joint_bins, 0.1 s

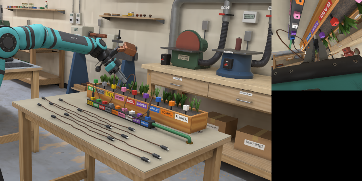R joints -1 14 85 -40 58 81, 897 -108 198, 42 -54 -73, 87 47 16, 13. Camera -398 -1068 505, 81 55 -22, 57 -82 6

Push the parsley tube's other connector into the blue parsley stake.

131 128 133 112 117 132 0
